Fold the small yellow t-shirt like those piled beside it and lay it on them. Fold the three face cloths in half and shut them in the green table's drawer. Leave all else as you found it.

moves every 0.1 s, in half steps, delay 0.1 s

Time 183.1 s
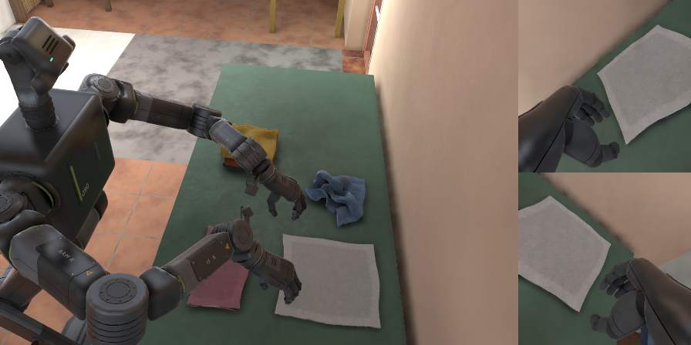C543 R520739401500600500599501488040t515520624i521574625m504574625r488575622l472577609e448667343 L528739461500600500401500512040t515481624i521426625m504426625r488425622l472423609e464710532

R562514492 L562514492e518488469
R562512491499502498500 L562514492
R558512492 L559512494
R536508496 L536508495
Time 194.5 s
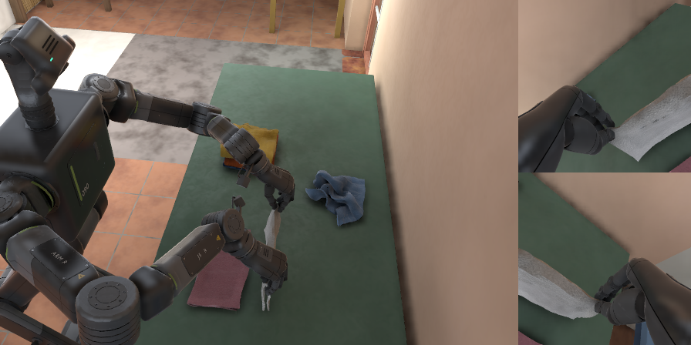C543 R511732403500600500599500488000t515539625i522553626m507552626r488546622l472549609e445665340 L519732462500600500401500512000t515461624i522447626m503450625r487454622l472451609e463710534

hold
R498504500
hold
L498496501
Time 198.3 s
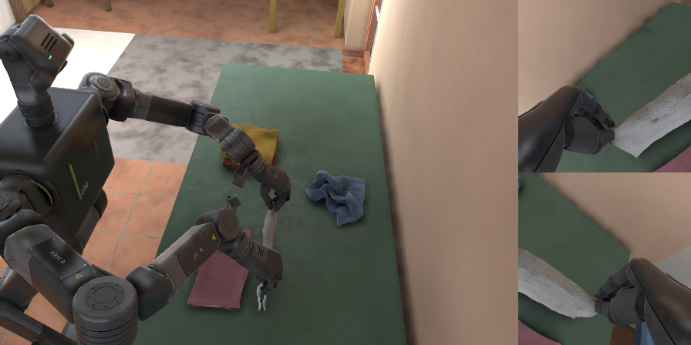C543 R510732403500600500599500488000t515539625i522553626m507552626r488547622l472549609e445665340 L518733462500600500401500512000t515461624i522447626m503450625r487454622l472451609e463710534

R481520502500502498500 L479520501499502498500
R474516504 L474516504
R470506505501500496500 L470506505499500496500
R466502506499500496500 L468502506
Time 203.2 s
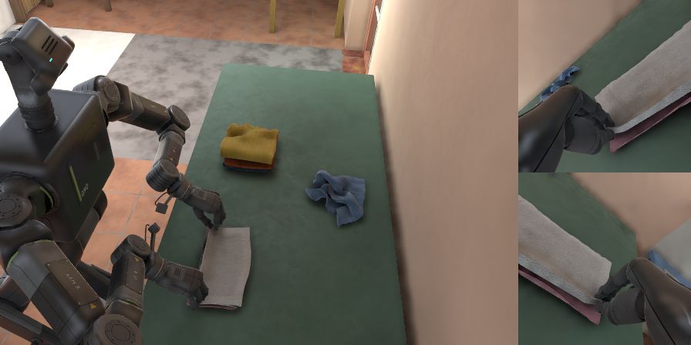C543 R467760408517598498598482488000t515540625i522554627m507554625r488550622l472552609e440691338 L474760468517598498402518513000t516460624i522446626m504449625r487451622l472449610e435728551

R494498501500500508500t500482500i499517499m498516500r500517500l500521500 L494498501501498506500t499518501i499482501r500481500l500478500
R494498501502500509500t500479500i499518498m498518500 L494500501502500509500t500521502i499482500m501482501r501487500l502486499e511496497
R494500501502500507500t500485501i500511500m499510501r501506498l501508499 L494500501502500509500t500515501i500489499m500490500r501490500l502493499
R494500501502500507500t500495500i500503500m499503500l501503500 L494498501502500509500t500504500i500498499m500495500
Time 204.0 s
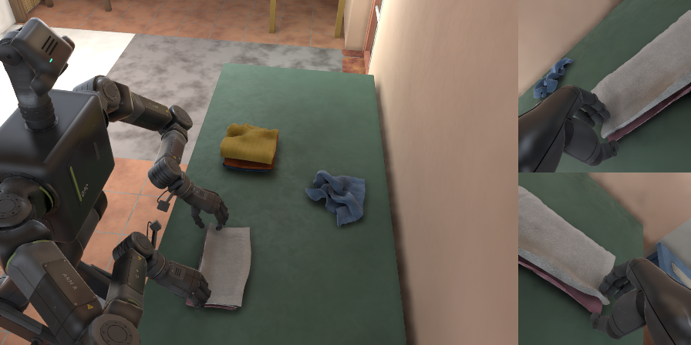C543 R464760409507600499599493488034t515522624i521572625m504572625r488572622l472574610e440689337 L471760468507600499401507512035t515478624i521429625m504428625r488428622l473426609e437727550

R494498501502500507500e502490500 L494498501502500509500
R491498502501500511500 L491496502501500511500
R487496501501500513500 L487494501501500513500
R487494501501500515500 L487494503503500513500
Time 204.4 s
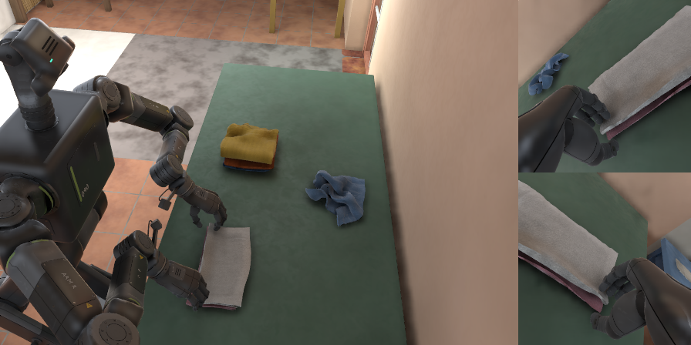C543 R462760409500600500599500488035t515522624i521572625m504572625r488572622l472574610e440687337 L469760468499600500401499512034t515478624i521429625m504429625r488428622l473426609e438727549

R487490501502500515500 L487490501503500513500
R498476501501500511500 L498478500501500511500
R506464499501500506500 L507464498
R513454499 L513454499
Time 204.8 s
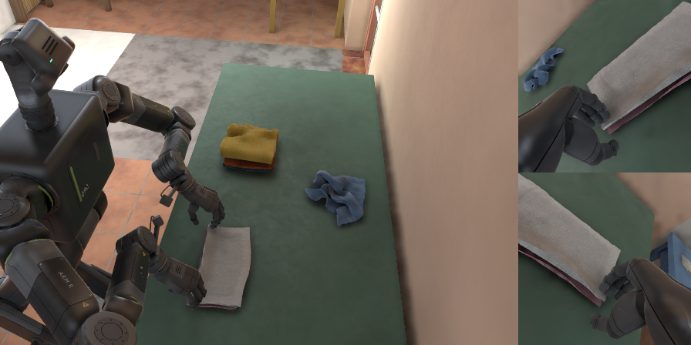C543 R460757409493600501599507488035t515522624i521572625m504572625r488572622l472574610e440685336 L468757469492600501401492512034t515478624i521429625m504429625r488428622l473426609e440727548

R515454498e500462492 L515452498500500502500
R528450496500500498500e499458494 L528452496500500500500
R538450495499500496500 L538452495499500496500
R547448495500500492500 L547450495500500492500
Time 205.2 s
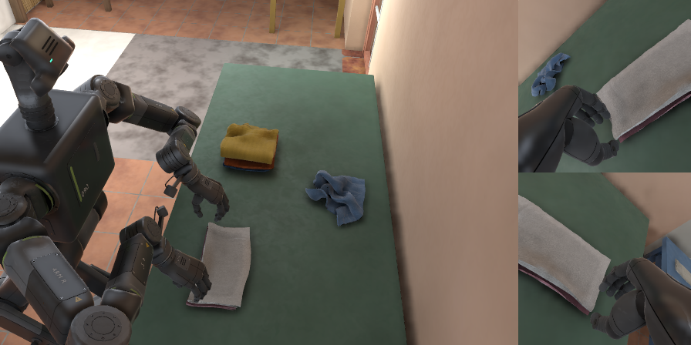C543 R466746408494600501599507488035t515522624i521572625m504572625r488572622l472574610e440676334 L474746468493600501401493512034t515478624i521429625m504429625r488428622l473426609e447724545

R547450493498500491500 L547450495500500492500e534474488
R547450493498500491500 L549448494498500491500e533472490
R543452494500500492500 L545452494498500491500
R528468496 L528468496
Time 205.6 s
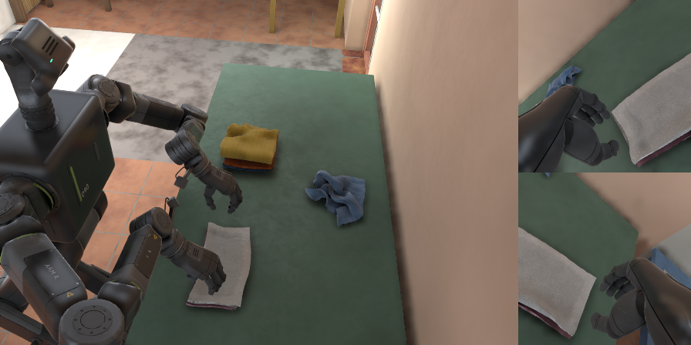C543 R476737407499600500599501488035t515522624i521572625m504572625r488572622l472574610e439670333 L484737467499600500401499512034t515478624i521429625m504429625r488428622l473426609e453719542

hold
hold
hold
hold
R500498502498500500500
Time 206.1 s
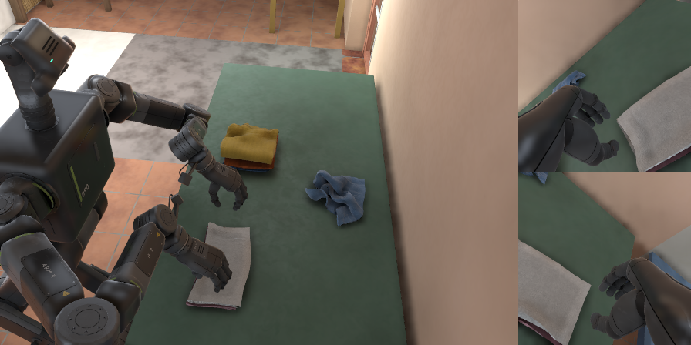C543 R477735407500600501599500487035t515522624i521572625m504572625r488572622l472574610e439669333 L485735466500600500401500512034t515478624i521429625m504429625r488428622l473426609e454718542

R498498501
hold
hold
hold
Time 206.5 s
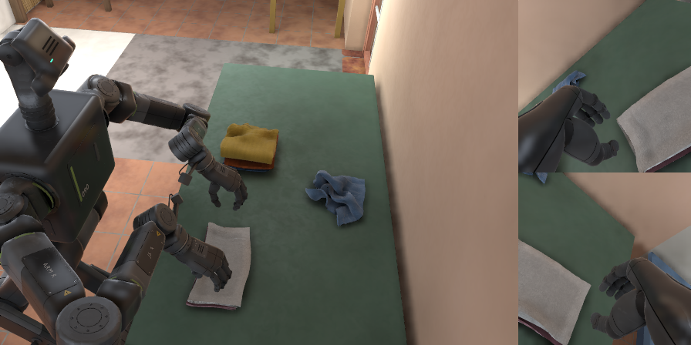C543 R477735407500600500599500487035t515522624i521572625m504572625r488572622l472574610e439669333 L485735466500600500401500512034t515478624i521429625m504429625r488428622l473426609e454718542

L498498501 B500502500
B500510500
B501520500
B502532500
B502541501
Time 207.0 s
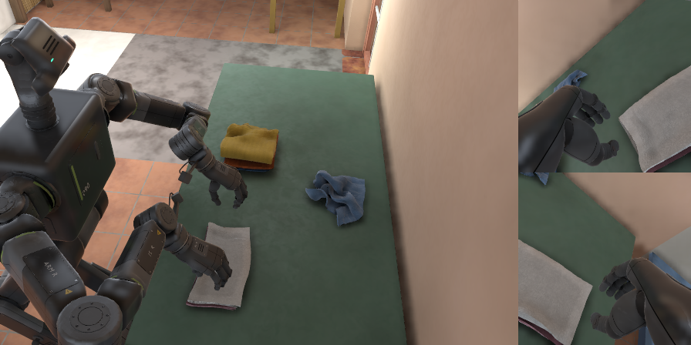C543 R478735411500600501599500487035t515522624i521572625m504572625r488572622l472574610e441669341 L485735471500600500401500512034t515478624i521429625m504429625r488428622l473426609e455718549

B502550501
B502556501
B503561501
B503565501
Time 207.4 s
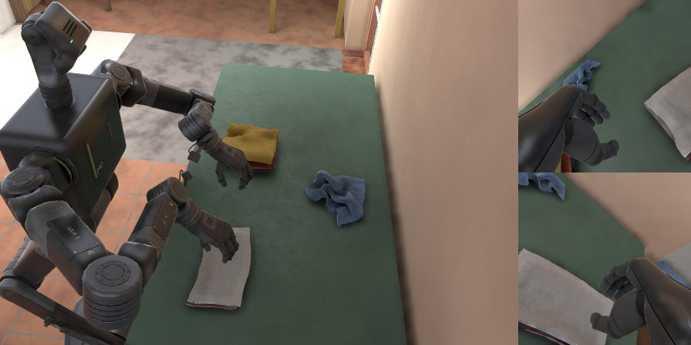C543 R482735434500600500599500488035t515522624i521572625m504572625r488572622l472574610e445669364 L489735493500600500401500512034t515478624i521429625m504429625r488428622l473426609e458718572

B503565501
B502564501
B502561501
B502557500
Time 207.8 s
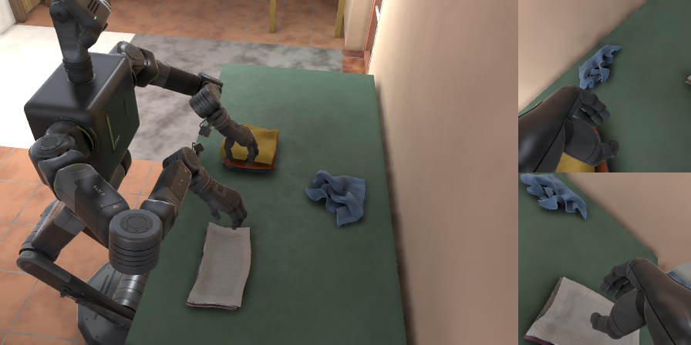C543 R487735461500600500599500488035t515522624i521572625m504572625r488572622l472574610e449669390 L494735521499600500401500512034t515478624i521429625m504429625r488428622l473426609e463718599

B503551500
B502543501
R499500496 B502534501
B501524500
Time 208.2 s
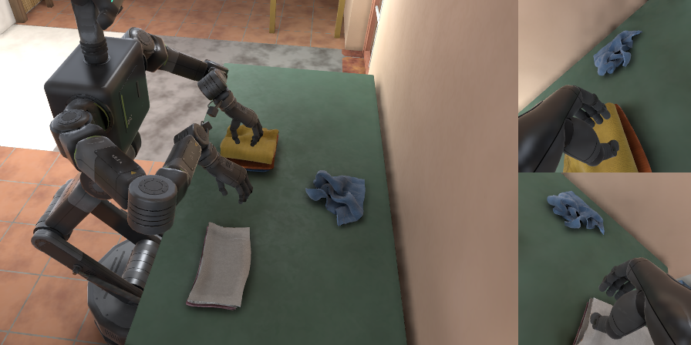C543 R490735482500600500599500488035t515522624i521572625m504572625r488572622l472574610e453669409 L497735542499600500401499511034t515478624i521429625m504429625r488428622l473426609e466718617

B501513500
hold
hold
hold
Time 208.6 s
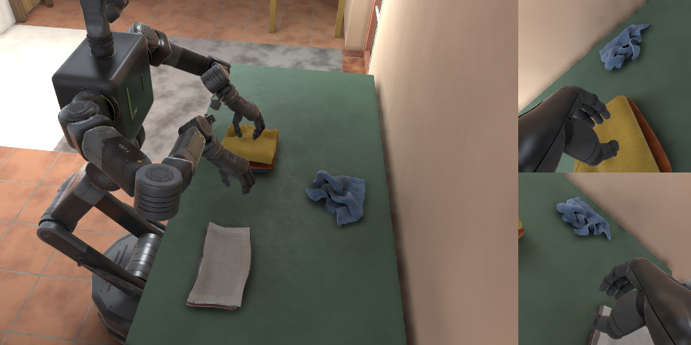C543 R491735486500600500599500488035t515522624i521572625m504572625r488572622l472574610e453670412 L498735546500600500401500511034t515478624i521429625m504429625r488428622l473426609e467718620

hold
hold
hold
hold
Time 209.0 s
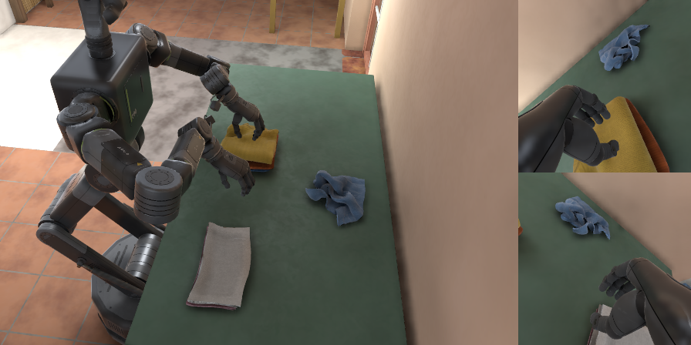C543 R491735486500600500599500488035t515522624i521572625m504572625r488572622l472574610e453670412 L498735545500600500401500511034t515478624i521429625m504429625r488428622l473426609e466718621

hold
hold
R534500494t500497500i500503500m500503500r500503500l500503500 L534500496t500503500i500497500m500497500r500497500l500497500
R568500490 L569500494
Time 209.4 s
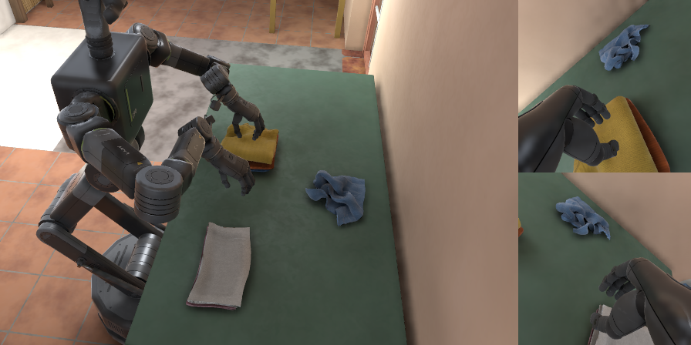C543 R491735486500600500599500488035t515522624i521572625m504572625r488572622l472574610e453670412 L498735546500600500401500511034t515478624i521429625m504429625r488428622l473426609e466718621

R588500485i500502500 L591500491
R588502485e511496513 L591500491500502500500
R588500485e516494518 L589500491
R586498486e518496519 L586500492
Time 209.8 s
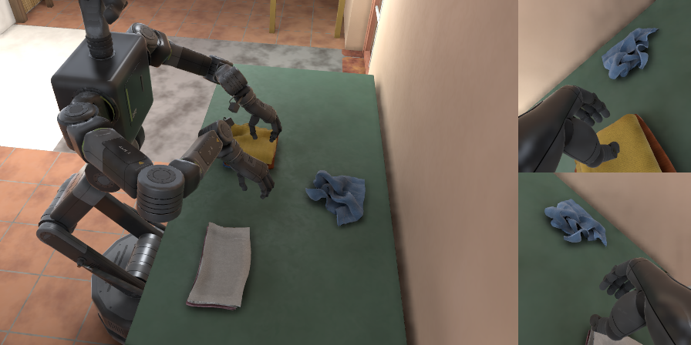C543 R509736483500600500599500488040t515519624i521574625m504575625r488575622l472577610e456669414 L516736544499600500401499512040t515481624i521426625m504426625r488425622l473423609e471715617

R586500486e519502521 L586502492
R584500486500502498500e519502521 L586500492
R581502487 L584500492
R577506488 L580506491
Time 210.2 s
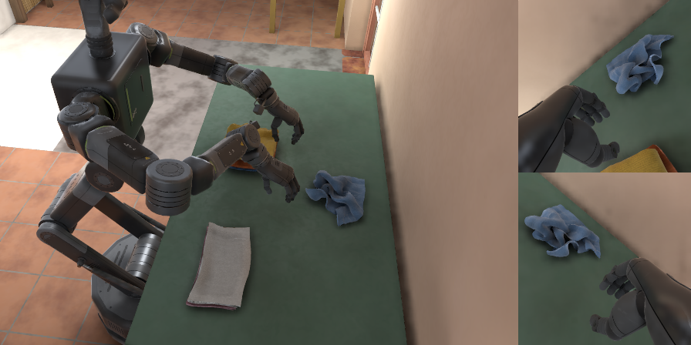C543 R527736480500600500599500488040t515519624i521574625m504575625r488575622l472577610e460669419 L535736542499600500401499512040t515481624i521426625m504426625r488425622l473423609e476712611

R577506490 L578506492
R577506490 L578506492
R577508490e531508543 L576506492
R577506490 L576506492
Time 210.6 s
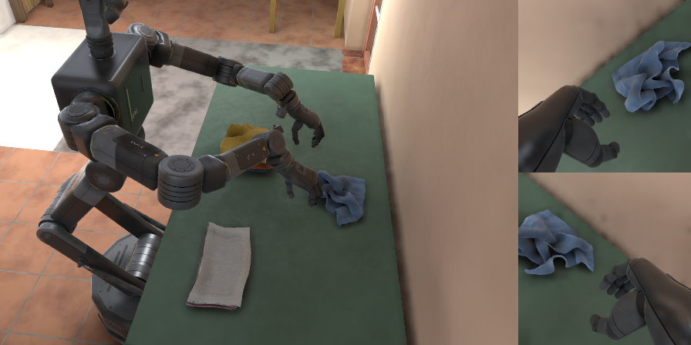C543 R541738478500600500599500488040t515519624i521574625m504575625r488575622l472577610e464671424 L549738541499600500401499512040t515481624i521426625m504426625r488425622l473423609e479710605

R577504488 L576508492
R571506489 L572506493
R545504493 L547502495
hold
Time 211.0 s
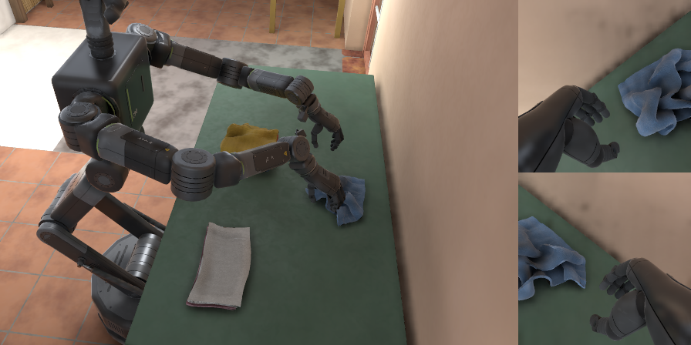C543 R557740476500600500599500488040t515519624i521574625m504575625r488575622l472577610e469674433 L565740539499600500401499512040t515481624i521426625m504426625r488425622l473423609e484706595

hold
hold
L498498501500500498500
hold
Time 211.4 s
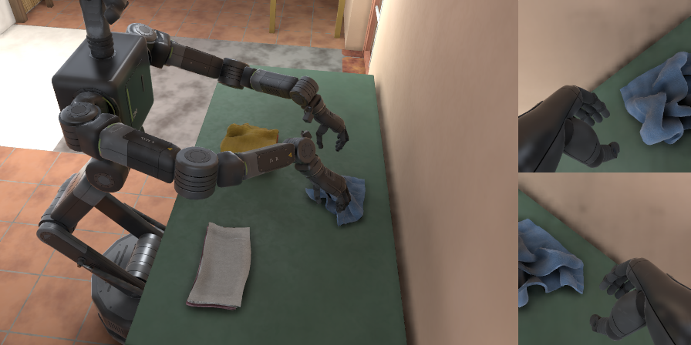C543 R559740475500600500599500487040t515519624i521574625m504575625r488575622l472577610e470675434 L567740539499600500401499512040t515481624i521426625m504426625r488425622l473423609e484705594

hold
B504500500
R498496501 B513500498
B524499496
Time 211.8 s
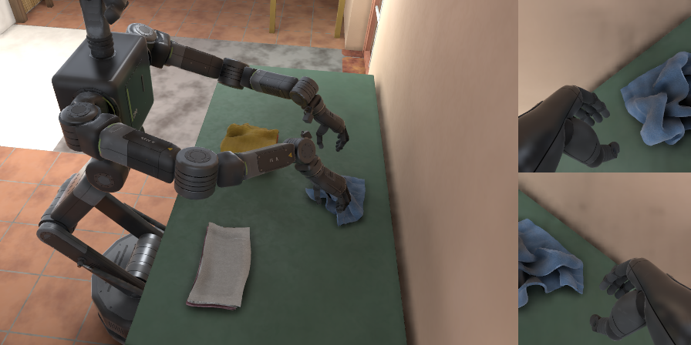C543 R560740475501600500599499487040t515519624i521574625m504575625r488575622l472577610e472675434 L568740539500600500401500512040t515481624i521426625m504426625r488425622l473423609e487705594

B528499496
B523499497
hold
hold
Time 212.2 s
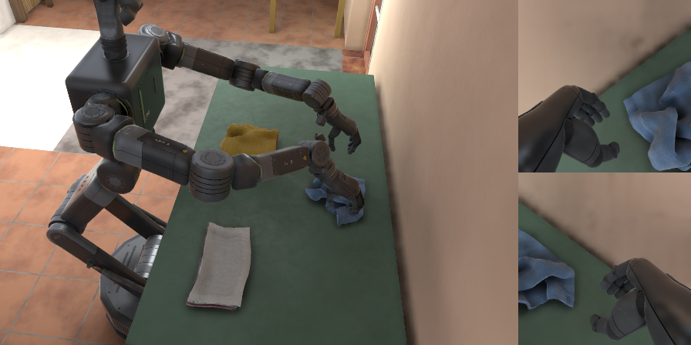C543 R571741472500600500599500486040t515519624i521574625m504575625r488575622l472577610e480675432 L580741535499600500401499513040t515481624i521426625m504426625r488425622l473423609e496705591

L481486503
hold
hold
hold
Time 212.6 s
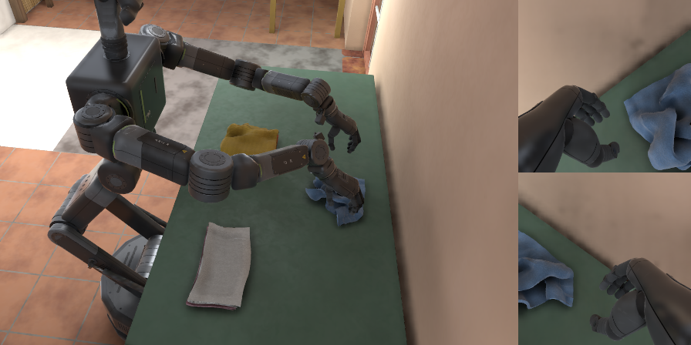C543 R568739472501600500599499486040t515519624i521574625m504575625r488575622l472577610e479674432 L576739536501600500401501513040t515481624i521426625m504426625r488425622l473423609e495705592

hold
hold
hold
R494496501500500500500
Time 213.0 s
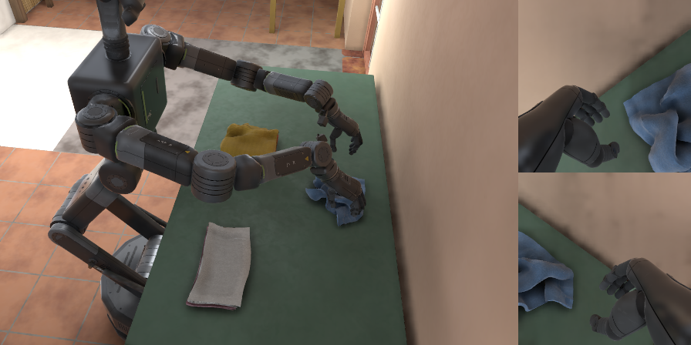C543 R569740472500600500599500486040t515519624i521574625m504575625r488575622l472577610e479675432 L578740535500600500401500513040t515481624i521426625m504426625r488425622l473423609e496705591

R498498501
R500506502e500536500 L500506500e499516489
R500522502e495584495 L500522500e495546480
R498544500e493624494 L498544500e492572475
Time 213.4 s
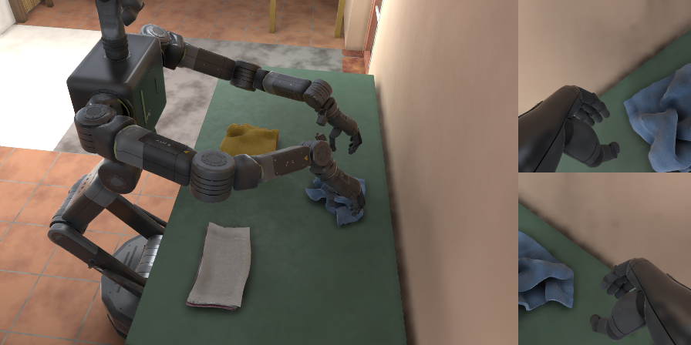C543 R569740473500600500599500486040t515519624i521574625m504575625r488575622l472577610e479676432 L578740535500600500401500513040t515481624i521426625m504426625r488425622l473423609e495706591

R499554498e494634501 L496554499e492582473
R499552498e494626507 L498550500500500500500e494578476
R498542500e495616511 L498540500e496572476
R498524501e499604514 L498526501e501566478
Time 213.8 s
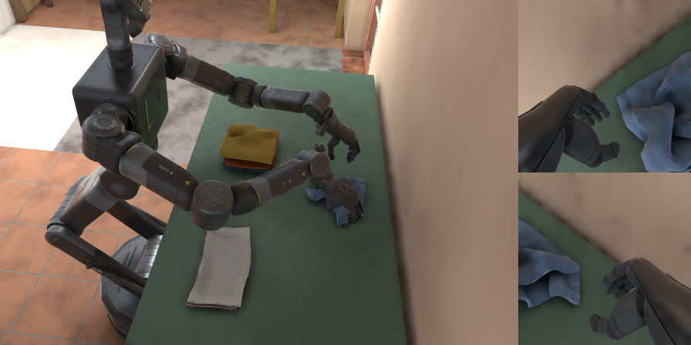C543 R569751472500600500599500486040t515519624i521574625m504575625r488575622l472577610e478701432 L578751535500600500401500513040t515481624i521426625m504426625r488425622l473423609e493722587

R498504501e500576516 L498506501e501544480
Re499538514 L498496501e501518488
hold
hold
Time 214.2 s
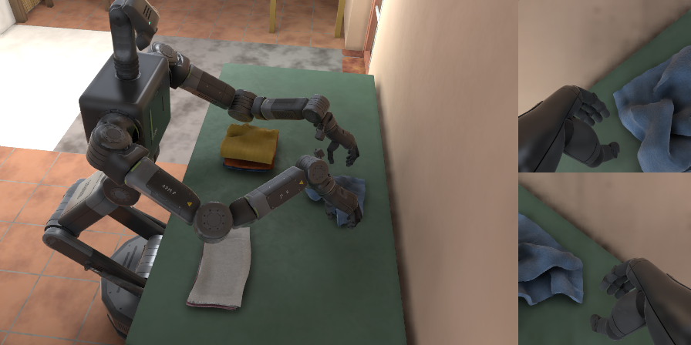C543 R569754472500600500599500486040t515519624i521574625m504575625r488575622l472577610e477717434 L578754535500600500401500513040t515481624i521426625m504426625r488425622l473423609e493731583

hold
R500500502500498500500t500501500r500499500l500501500 L502500499t500499500r500501500l500499500
R506500508500488500500r500496500l500497500 L516500492498504500500t500498500r500504500l500503500
R513502515502476499500t501510499i500495500m501498500 L531500483496508499500t501490499i500505500m500502500
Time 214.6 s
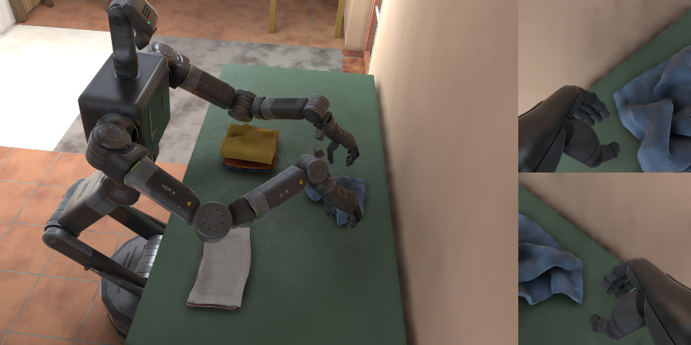C543 R569754472500600500599500488040t515520624i521574625m504575625r488574622l472577610e477717435 L578754535500600500401500514039t515480624i521426625m504426625r488425622l473423609e494730582

R516502518504470499500t500502500i500498500r500498500l500500499 L540502479496508501500t500498500i500502500l500501500
R517502516504470499500t500506500i500497500m500498500l500499500 L543502478496508501500t500494499i500503500l500501500
R517502516502470500500t501517496i500491498m500494499l500499500 L544500480494508501500t501484496i500508498m500505499
R517502516502470500500t500501500i500498500m500499500 L540502479494510499500t500502500i500501500m500501500
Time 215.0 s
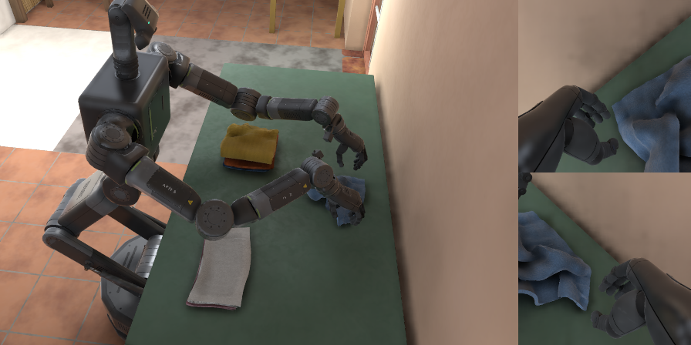C543 R572754475500600502600500505033t515524624i521571625m504573625r488571622l472575609e478717436 L585755531499600498402499519032t515475624i521429625m504428625r488429622l473425609e497725577

R515506516502474499500t500494501i500502500m500499500 L530506479496508499500
R511512513502480499500i500505501 L520512478499506498500m500499501
R509516513500484500500 L512512478500504498500
R509516513500484500500 L509514480500504498500
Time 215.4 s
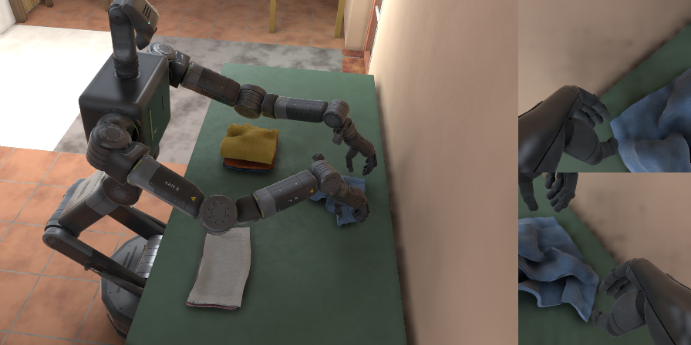C543 R576756478499600504597500523030t515525624i521570625m504571625r488572622l472573609e480716440 L592756527498600495403500524031t515476624i521430625m504429625r488429622l473426609e500718571

R504516507 L507516487
R499520504500496500500 L501522496
R498522500 L498522501500500500500
R498522500 L496522501
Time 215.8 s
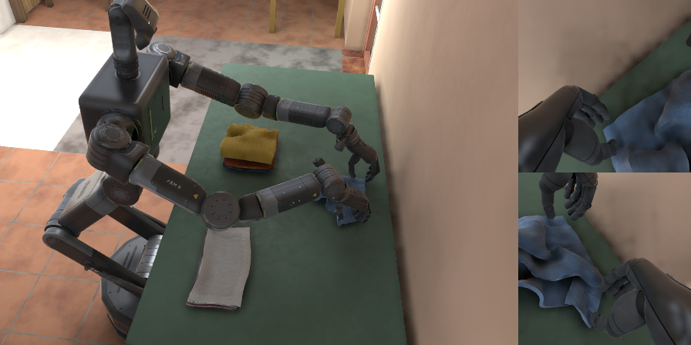C543 R577760480499600504595500530033t515523624i521571625m504571625r488572622l472573609e481716443 L594760523499600495403500526032t515477624i521430625m504429625r488429622l473426609e500715566

R498512501 L498512501
R498504501
hold
hold
